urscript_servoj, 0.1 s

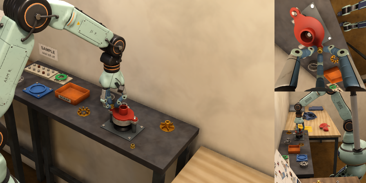R joints 0 15 103 -2 53 -131, 452 -9 92, 0 -2 -100, -66 75 -2, 19, tips 0 -18 147, 15 9 146, -15 8 147. Torso joints 232. Base. Camera -273 -872 855, 60 60 -53, 73 -68 5
servoj([0.0064, 0.2546, 1.7935, -0.0295, 0.9277, -2.2805])
rq_move(221)
set_thumb([0.000, -0.018, 0.147])
set_index([0.015, 0.009, 0.146])
set_middle([-0.015, 0.008, 0.147])
set_torso([0.232])
set_base([0.000, 0.000, 0.0000])

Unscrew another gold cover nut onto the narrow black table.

servoj([0.0071, 0.2407, 1.7844, -0.0275, 0.9474, -2.0425])
rq_move(220)
set_thumb([0.000, -0.017, 0.147])
set_middle([-0.015, 0.009, 0.146])
